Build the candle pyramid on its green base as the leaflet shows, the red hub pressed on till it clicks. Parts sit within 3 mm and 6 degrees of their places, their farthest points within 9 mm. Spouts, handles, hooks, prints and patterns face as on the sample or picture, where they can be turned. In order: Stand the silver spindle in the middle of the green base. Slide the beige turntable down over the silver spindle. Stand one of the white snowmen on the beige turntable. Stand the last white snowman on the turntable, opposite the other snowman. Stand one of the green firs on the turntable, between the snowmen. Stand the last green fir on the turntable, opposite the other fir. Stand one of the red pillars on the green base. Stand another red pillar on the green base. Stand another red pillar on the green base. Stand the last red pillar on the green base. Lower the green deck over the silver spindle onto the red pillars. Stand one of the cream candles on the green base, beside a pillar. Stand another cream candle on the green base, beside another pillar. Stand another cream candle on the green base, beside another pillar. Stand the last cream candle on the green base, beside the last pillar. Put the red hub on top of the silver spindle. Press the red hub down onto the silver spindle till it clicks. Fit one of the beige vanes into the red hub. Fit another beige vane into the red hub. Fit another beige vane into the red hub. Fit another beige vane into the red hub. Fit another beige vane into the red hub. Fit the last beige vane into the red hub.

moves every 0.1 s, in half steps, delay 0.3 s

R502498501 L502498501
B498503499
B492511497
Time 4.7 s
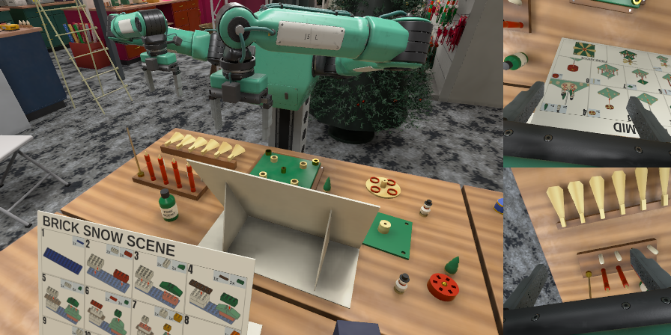C535 R425581486500600500590500456110e371541560 L494572391500600500590500456110e584532413

B485522493
B477533490
B471541487
B467547486
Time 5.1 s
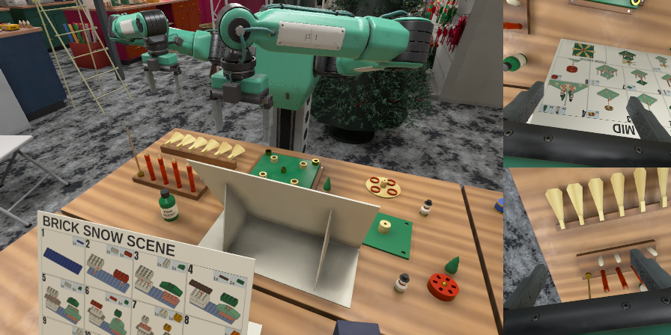C535 R427582487501600500590499456110e374541561 L495572392501600500590500456110e585531413

B465551484
B464553484
B465551484
B468547486
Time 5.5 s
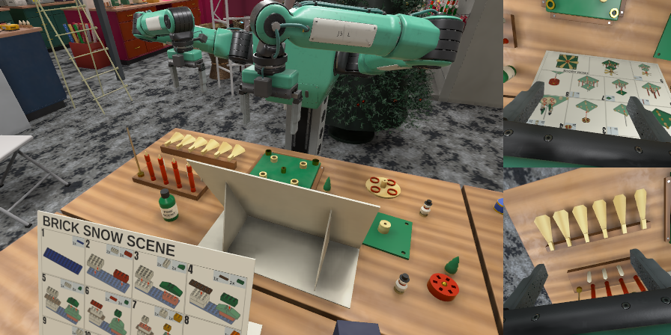C535 R448581495500600500588500453110e394541570 L512572397500600500588500452110e601531414

B472541488
B478533490
B485522493
B492511496
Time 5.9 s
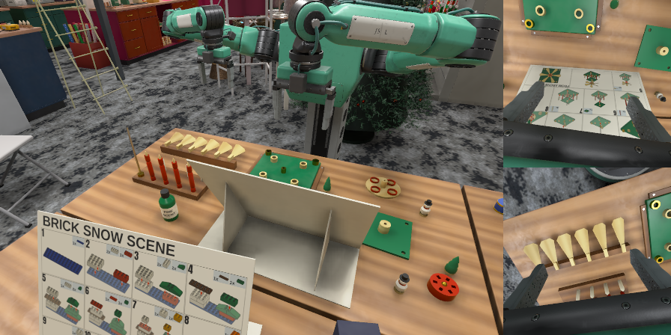C535 R473581503500600500586500448110e426541582 L532572402500600500585500448110e623532415

hold
hold
hold
hold
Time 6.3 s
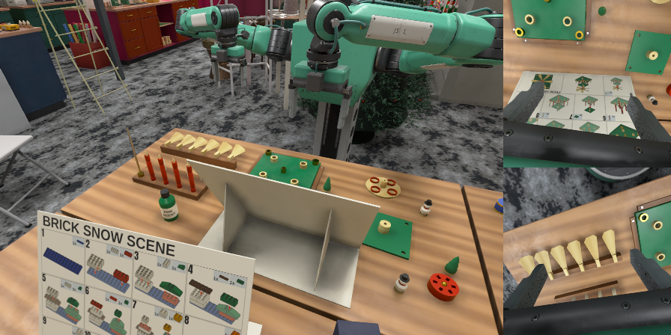C535 R480581505500600500585500447110e434541584 L538572403500600500585500447110e629532415

hold
hold
hold
hold
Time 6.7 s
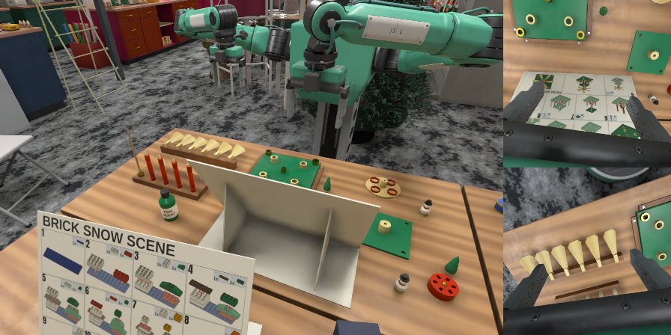C535 R479581505500600500585500447110e434541584 L537572403500600500585500447110e629532415

E489491
E469474
E451459
E450458
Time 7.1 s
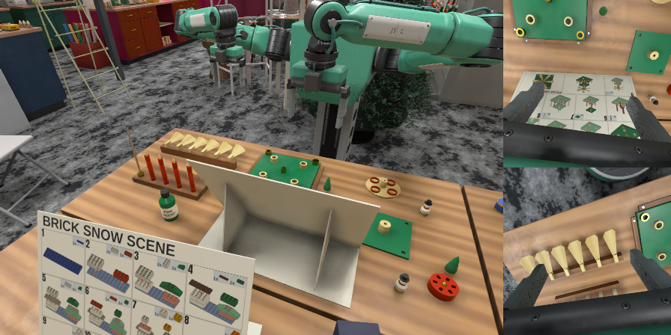C535 R479581505500600500585500447110e434541584 L537572403500600500585500447110e629531415

hold
hold
hold
hold
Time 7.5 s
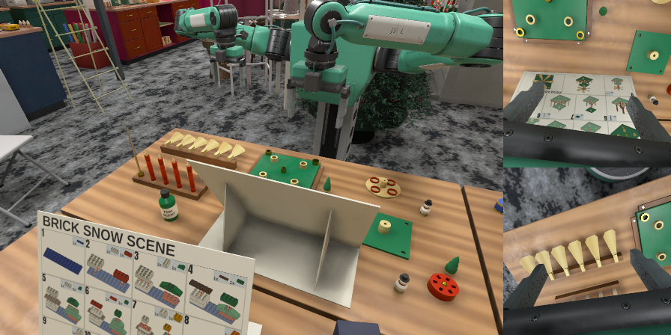C535 R479581505500600500585500447110e434541584 L537572403500600500585500447110e629531415

hold
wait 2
R480500484500504500500 L519512507497506502500
R455502467500510500500 L538530511492514505500
R425504446500516500500 L565552515488524510500
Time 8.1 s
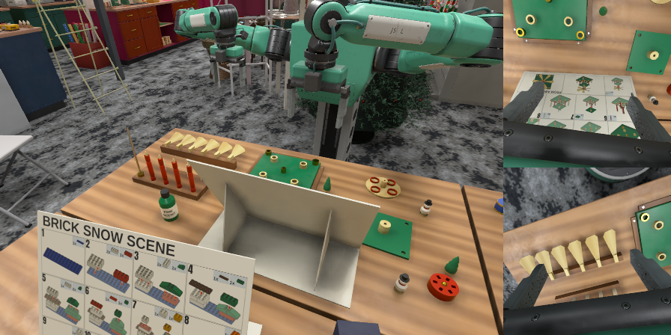C535 R479581505500600500585500447110e434541584 L537572403500600500585500447110e629531415

R405504431499518503460e498500468 L582564520484532513460
R392506422499520503460e499498458 L595572524482536516460
R389506422498522501460e499500451 L597574528483538518460
R389508422498522501460e501500442 L598576529484540520461
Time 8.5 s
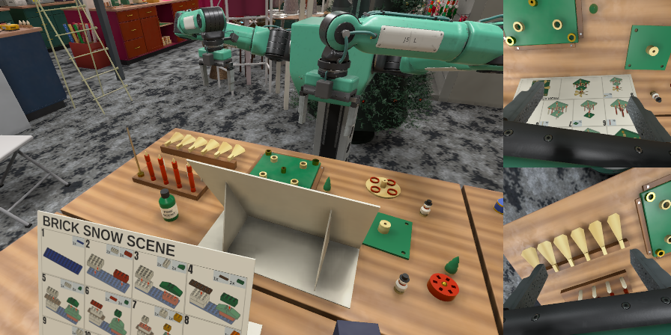C535 R464582494501600500579499439104e433542581 L549582406493599492575500434103e646537413

R388508420499522503477e503496431 L596574530485540521500
R388508420499522503500e506498425 L597574532488538522500
R387508421499522503500e510496417 L597574532491538523500
R387508421499520503500 L597574535491538523500
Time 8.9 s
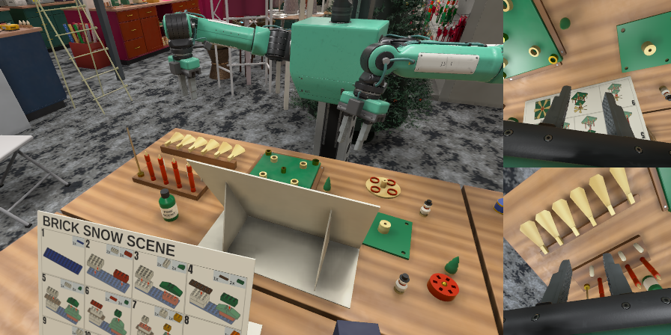C535 R444584479501600500570499428041e433542573 L566596411477596484556500417042e668546416

R387508421499520503500 L595572536492538524500
R394510426499520503500 L596572538495538525500
R407510434498518504500 L594570539496538524500
R431510452498514504500 L584562538495534522500
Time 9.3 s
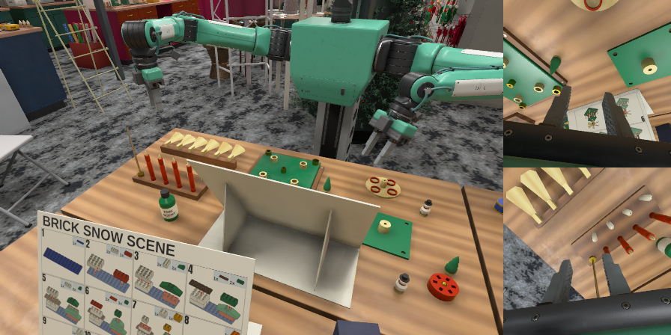C535 R417586460501600501556500417041e436542551 L589614419454588487527500404042e707562438

R453508468499510503500 L571552535498528518500
R476504485 L550536529499522513500
L531524523499514510500
R499498503498500501500 L516512513501508504500
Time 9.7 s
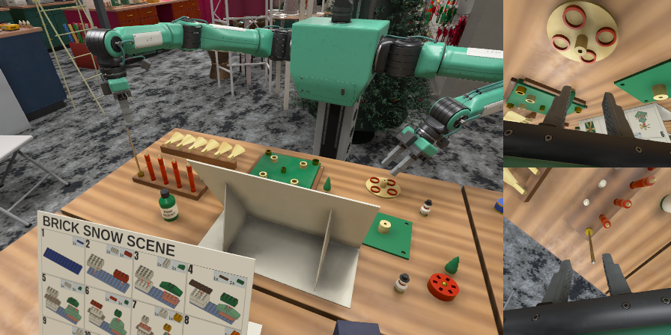C535 R402589450501600500548500412041e441544536 L605626426440580497505500400042e723564457

hold
hold
hold
hold
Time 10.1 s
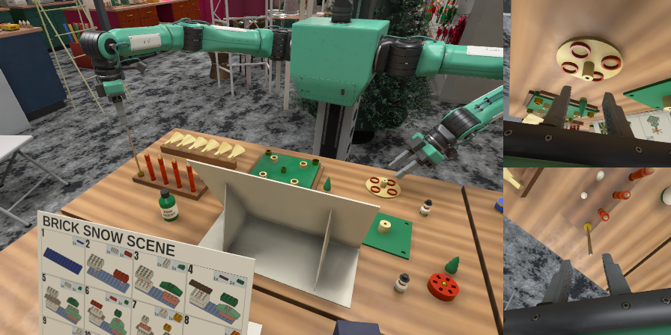C535 R400589449500600500547500412041e443544531 L611631430436576502496500400042e728563467

L499498503
R501498504
R501498504
hold
hold
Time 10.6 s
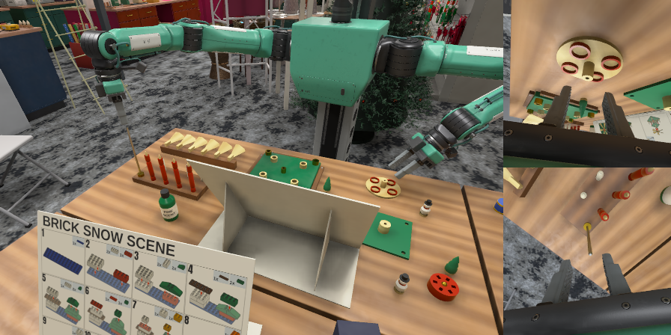C535 R400589449500600500547500412041e443544531 L611631430436577503496500400042e728563467

R506524501501500502500
R507554500502500503500
R506578501
R503582501
R501566502
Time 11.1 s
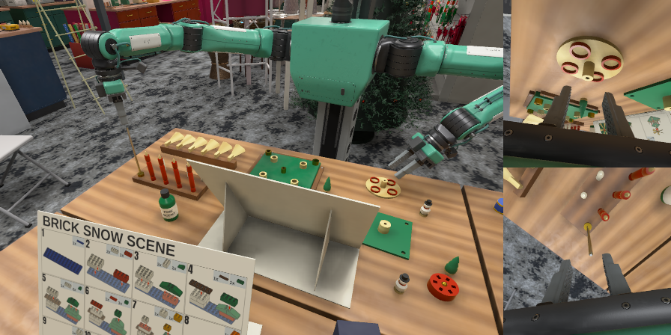C535 R401592449499600501547501412041e442547532 L611631430436577503496500400042e728563467

R501542502500500500500
R502520503
R502510503500500500460
hold
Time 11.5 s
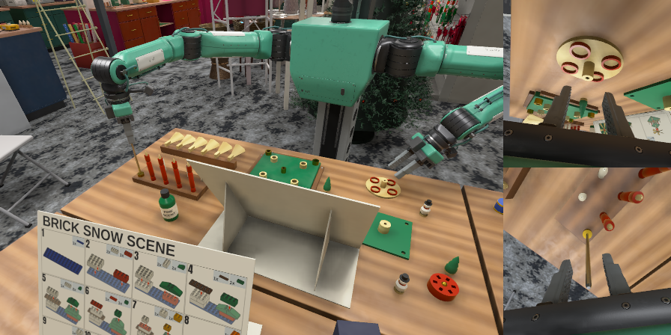C535 R401608448499600501547502412041e441553533 L611631429436577503496500400042e728563467

hold
hold
hold
hold
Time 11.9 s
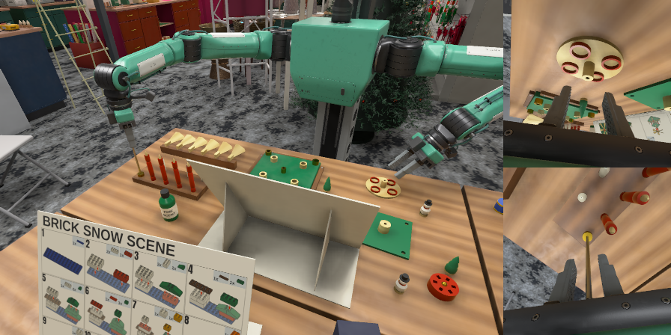C535 R401610448499600501547502412008e441554533 L611631430436577503496500400042e728563467

R501494502
R501470502
R504440502
R519416511
R539406520e496450531
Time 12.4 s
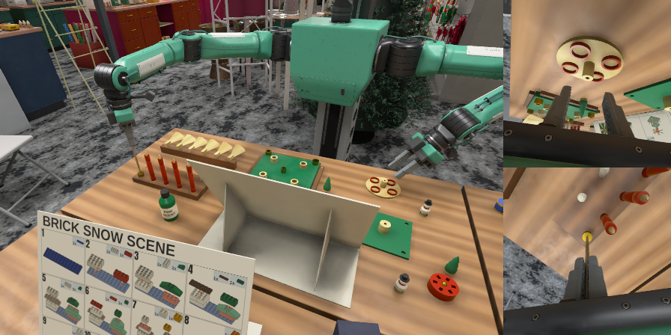C535 R401609448499600502547502412005e441554533 L611631429436577503496500400042e728563467

R563410535500498500500
R586424544
R607450540499498498500
R621472529499498498500
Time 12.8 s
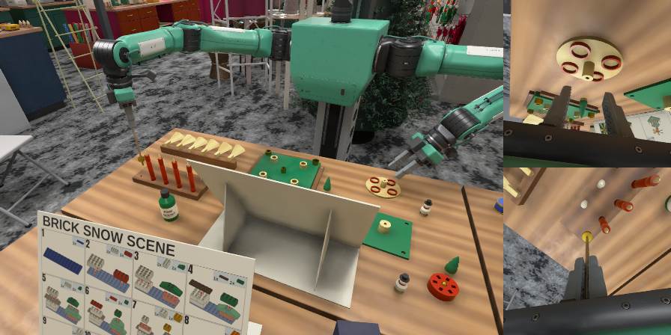C535 R407592451498600501547502412005e440546536 L611631430436577503496500400042e728563467

R630490516501496497500
R633500507e502490503
R633510499e506492487
R634514497499498498500e507494478
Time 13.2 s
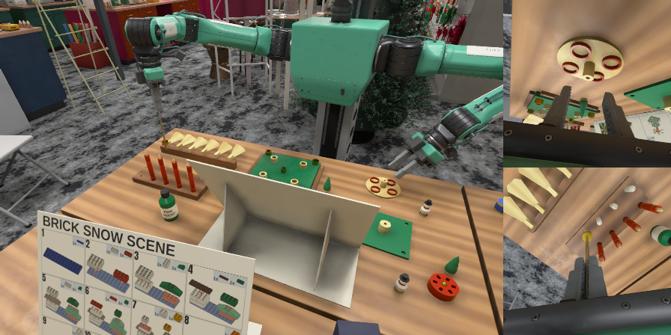C535 R433583458498600501549502413005e437539550 L611631430436577503496500400042e728563467

R633518492e511494466 Le500506500
R632522490e517494456
R631524489501498497500e520496446
R629524490e522498443
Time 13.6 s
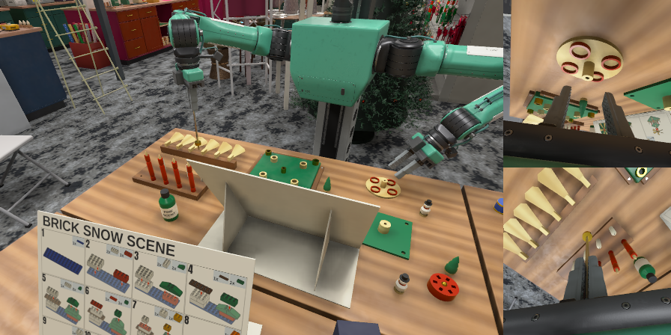C535 R461586457498600501550501413005e438537547 L611631430436577503496500400042e728564467

R628524488499498498500e528496437
R628526488499498498500e534498430
R628524488499496498500e539498427
R625522490e545498426
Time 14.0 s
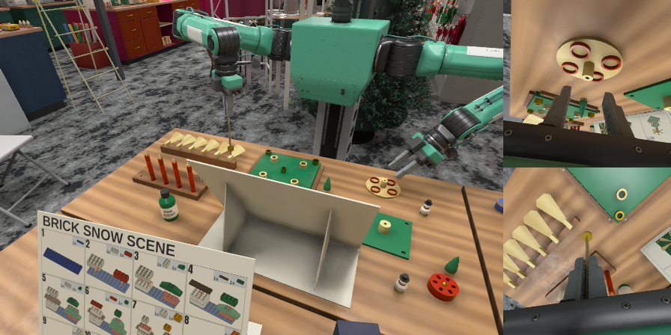C535 R489591454499600501551501414005e443536535 L611631429436577503496500400042e728564467

R616518491499496498500e547498429
R600514492499496498500e545500437
R575508494499496498500e536502453
R551504498499496498500e525502469
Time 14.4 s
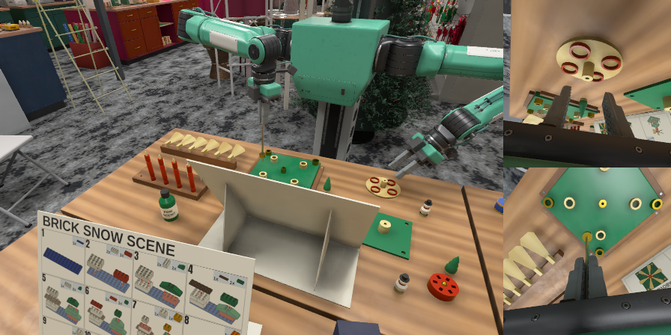C535 R512596452499600501553501415005e450535523 L611631429436577503496500400042e728564467

R524500501499496498500
hold
R499498503
hold
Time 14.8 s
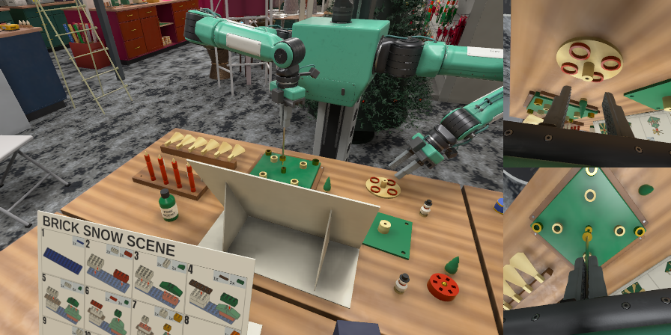C535 R527598450500600500556500417005e458535513 L611631429436577503496500400042e728565467

hold
hold
R497498502
hold
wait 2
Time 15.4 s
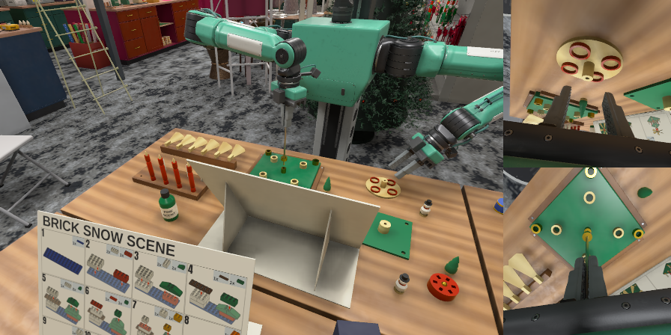C535 R527598450500600500556500417005e458535513 L611631429436577503496500400042e728565467

R501506502
R502514503
R502516503
R501512502
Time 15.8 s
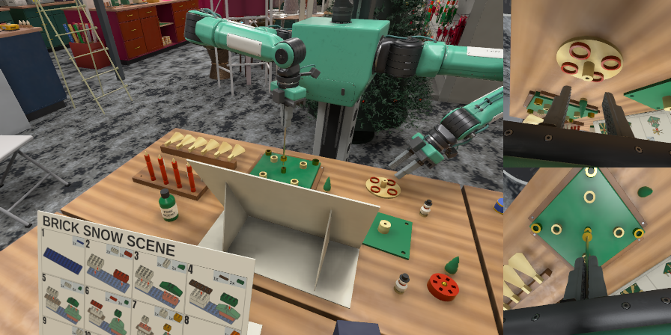C535 R527598450500600500556500417005e458535512 L611631429436577503496500400042e728565467

R499510503
R499510503
R499506503
hold
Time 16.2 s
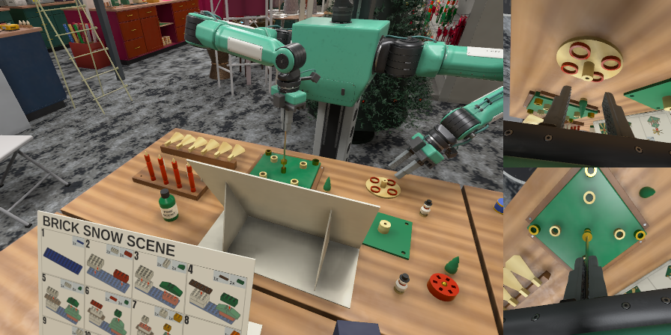C535 R527602450500600500556500417005e458537512 L611631429436577503496500400042e728565467

hold
L486524504
R499500503 L471548507497500499500
R499510503 L468554506
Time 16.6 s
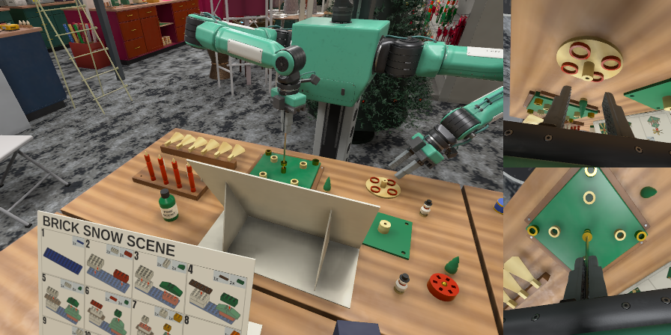C535 R527603450500600500556500417005e458538512 L611631429436577503496500400042e728565467

R499518503500500500525 L476542504498500501460
R499512503 L488524503500500500460
L497506502500500500460
hold
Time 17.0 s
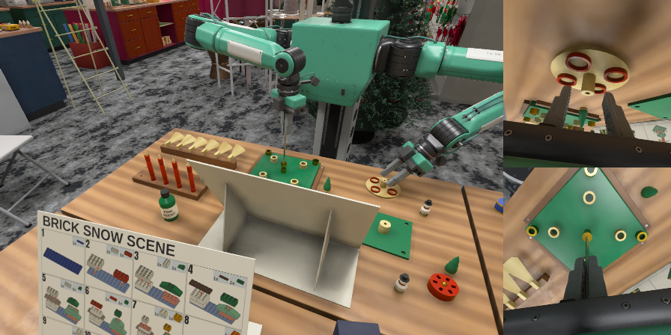C535 R527604450500600500556500417010e458538512 L606640430436577502496499400042e724565460

L499496503500500500469
hold
R501496504 L499496503
R512484511 L499484503
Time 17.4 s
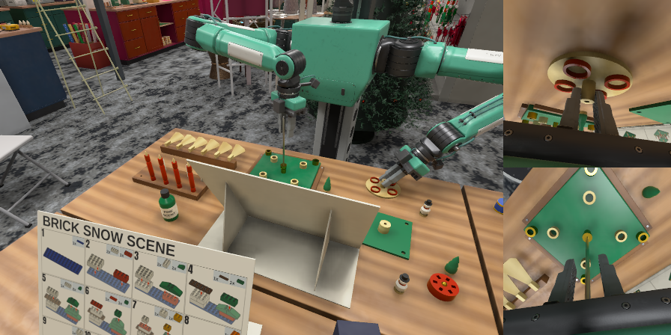C535 R527605450500600500556500417030e458539511 L605642430436576502496500400016e722565457

R524468522499498498500 L497466502
R530444535496494498500 L476438499
R525426546492488495500e490462528 L450416497
R494422547489480490500e467470555 L417410494
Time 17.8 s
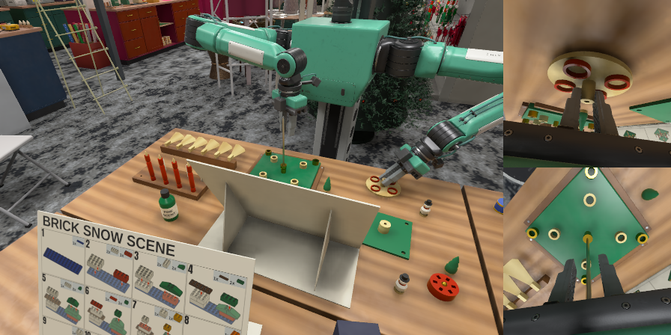C535 R530602452500600500556500417030e458537511 L605639430436576502496500400016e723565458

R460428541487472487530 L393416493500498500500
R424436533485468484500 L381420497500494500500
R402442528484466482500 L382420503498490501500
R390448526485464481500 L389414513498482501500e400466412
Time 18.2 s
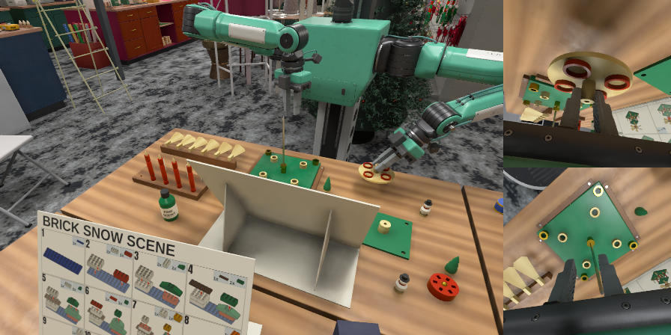C535 R531589460505600494565492424030e455532518 L593624429436577502496500400016e719565452

R391452523486466483500 L395408523500476500500e394456418
R400458519489470483500 L401404528500470500500e385446427
R414464518491474487500 L406406532501466502500e378442436
R437472513493480490500 L410402537499464503500e368430447
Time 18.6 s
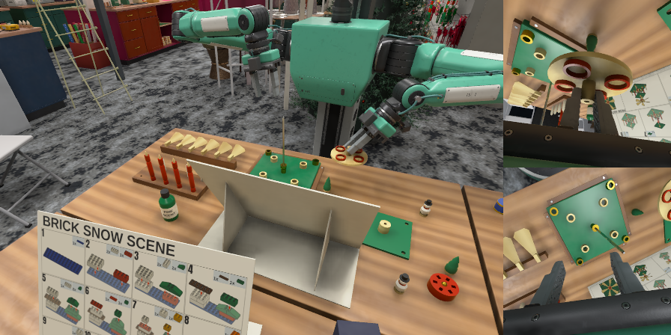C535 R510577465521597486579475445060e441538540 L568607430436577496506499400016e699561431

R459480510497488492500 L410404542500462500500e354420459
R482488505499494496500 L409414547500458500500e341414472
L407432548501458502500e334418491
R501498502 L416470547499464503500
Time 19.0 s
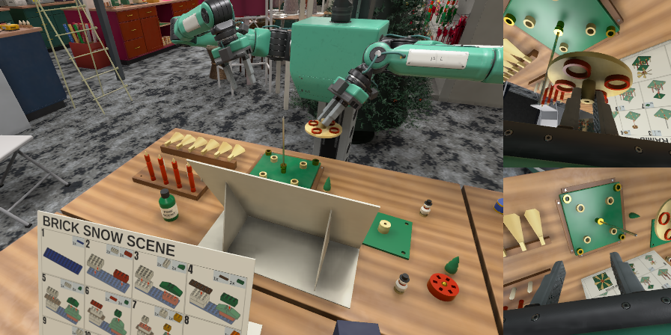C535 R493570468533593484584464461060e435544556 L549587437439577480530499405016e674548417

L432506542498472501500
L459524529500484500500
L481526515501494502500
L498516504501498502500
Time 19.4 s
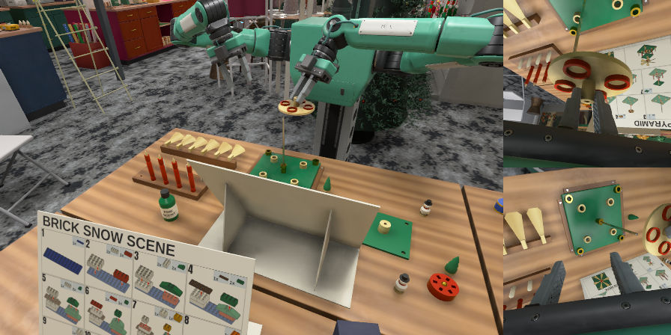C535 R491569469534593485585462462060e434545557 L528577448448577463557499418016e633530415

L504504502
hold
hold
hold
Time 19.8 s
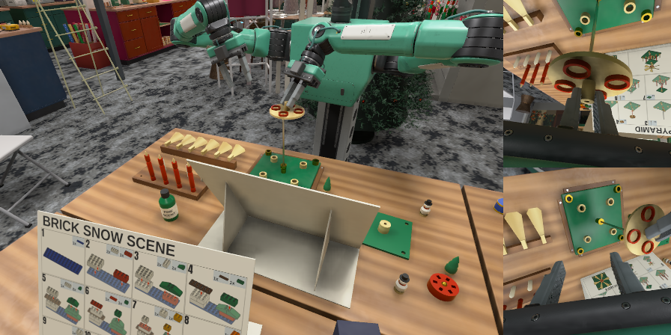C535 R492569469534593485585463462060e434545557 L525581449448577461560500420016e628531415

hold
R504500499
L504496499
R504498499
L504498502
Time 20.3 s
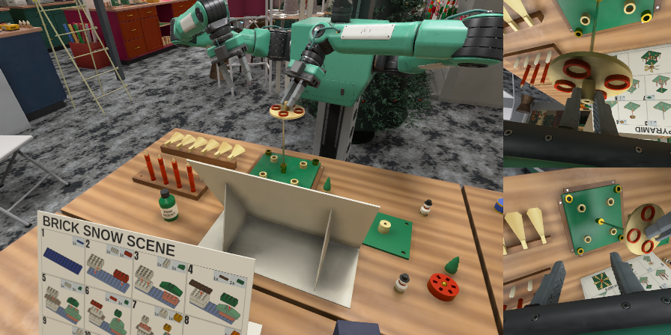C535 R492569469534593485585462462060e434545557 L525581449449577462560500420016e628531415

hold
hold
L496502498
L491508497
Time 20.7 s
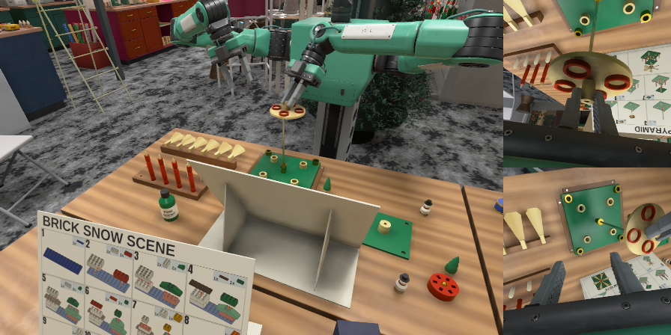C535 R492569468534593485585463462060e434545557 L526581449448577462560500420016e628531415

L488510496
L489510498
L494510499
L500510500
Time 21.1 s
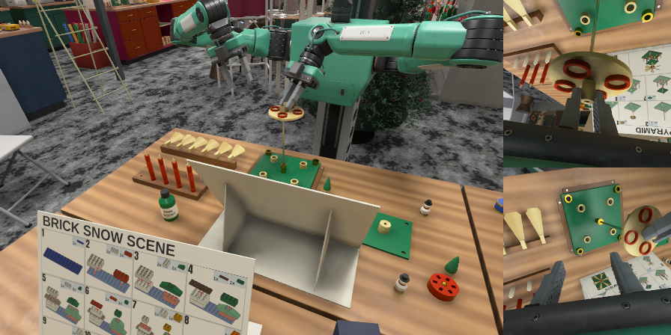C535 R492569468534593485585463462060e434545557 L524582449449577461560500420016e627532415

R504498502 L503510501
L503512501
hold
hold
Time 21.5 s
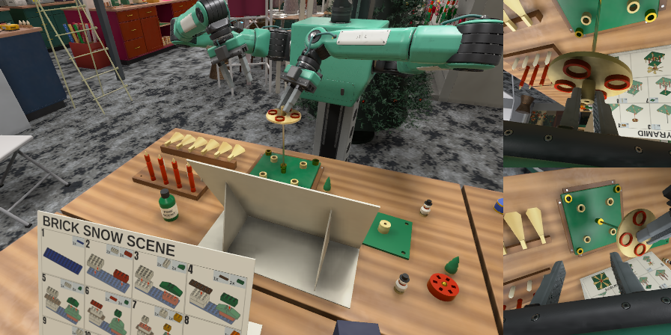C535 R492569468534593485585463462060e434545557 L523585448448577462560500420016e626534414

hold
L508502505
L512506507
L512508507
L512510507e503498501
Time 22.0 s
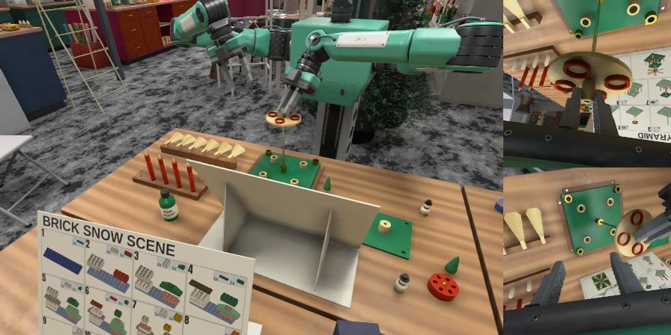C535 R492569468534593485585462462060e434545557 L523586448449577462560500420016e625535414

L508520505e499506498
L504532502
L503558501
L503578501
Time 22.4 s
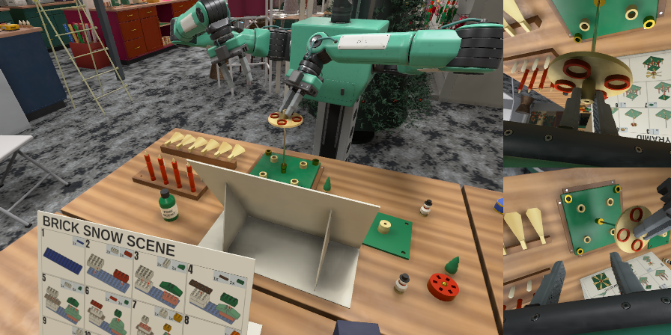C535 R492569468534593485585463462060e434545557 L525588449448577462560500420016e626535414

L503590501e485554491
L503592501e484554494
L503592501
L504590502
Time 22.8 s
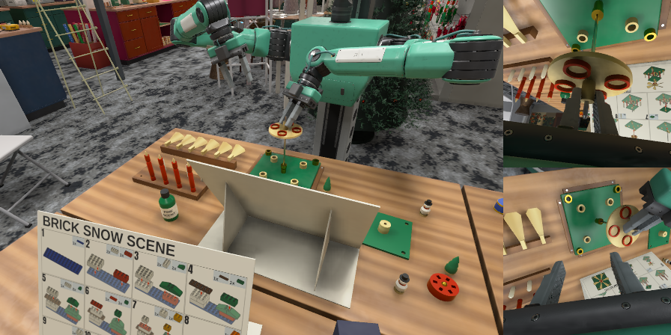C535 R492569468534593485585463462060e434545557 L525600449448577462560500420016e624542412

L503578501
L503562501e492540498
L501542502
L502526503
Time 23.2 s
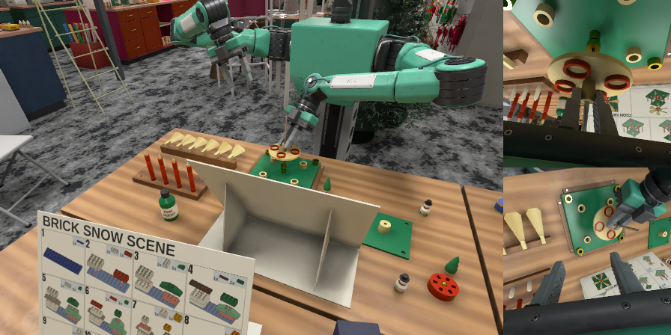C535 R492569468534593485585463462060e434545557 L525622449449577462560500420016e621558411

L504514502
hold
hold
L503500501499500498500
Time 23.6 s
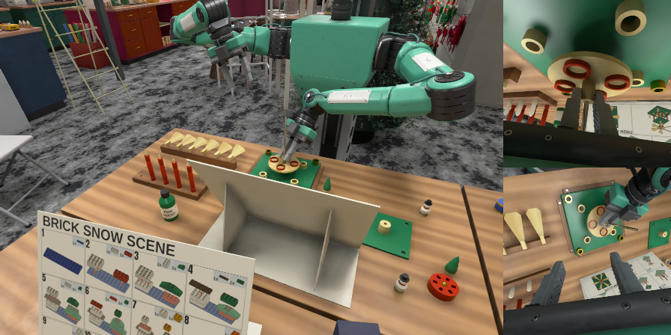C535 R492570468534593485585463462060e434544557 L525630449448576461560500420016e620562411

hold
hold
hold
L503500501500500500518
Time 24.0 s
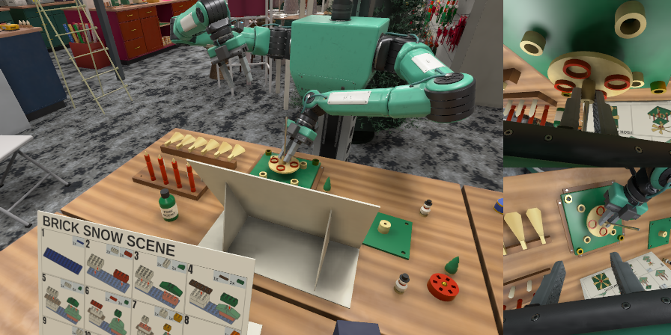C535 R492569468534593485585463462060e434544557 L525630450448576461560499420016e619562411

hold
hold
hold
R498500501498502501500 L505492504
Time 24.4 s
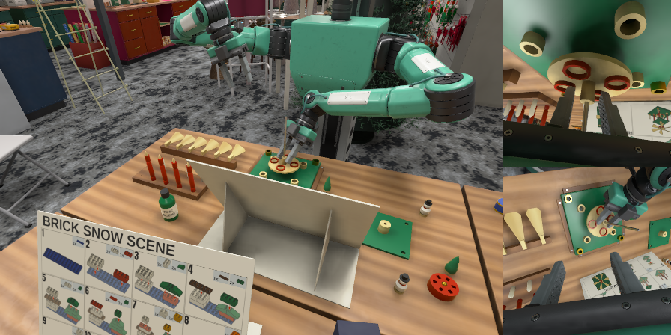C535 R492569468534593485585463462060e434544557 L525630449448576461559499420034e619562411

R481508493498510504500 L521470515
R460518483500522507500 L539448523502500499500
R432534473500538512500 L553450511503504498500e547460496
R408546465501552516476 L562468488504508495500
